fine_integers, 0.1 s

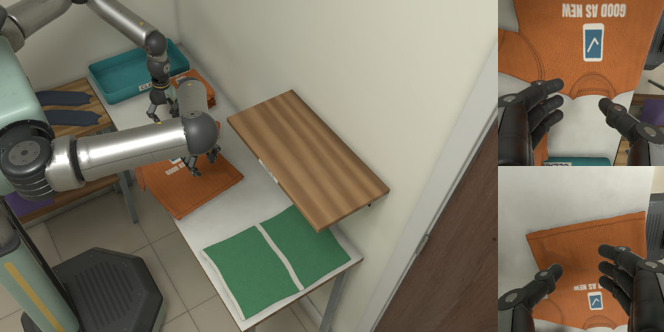R 519 -102 904, 3 -4 -100, -100 -3 -3, 44, tips 0 -32 145, 23 30 147, 0 30 146, -23 30 147. L 513 165 888, -3 -1 -100, -100 1 3, 44, tips 0 32 145, 23 -30 146, 0 -30 147, -23 -30 147. Base. Camera 120 -1015 2130, 33 53 -78, 85 -52 1
51896,-10225,90399,22436,-21855,842,4420,0,-3207,14483,2303,2988,14692,0,2983,14636,-2303,3018,14683,51269,16518,88769,21892,-22085,-176,4407,0,3174,14491,2303,-2991,14629,0,-3003,14658,-2303,-3001,14675,0,0,0

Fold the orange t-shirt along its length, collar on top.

53693,-9022,89096,22601,-21612,1250,4381,0,-3254,14484,2303,3029,14690,0,3024,14632,-2303,3061,14682,52897,16872,87665,22477,-21786,23,4368,0,3224,14491,2303,-3037,14627,0,-3048,14656,-2303,-3011,14672,1,-2,1
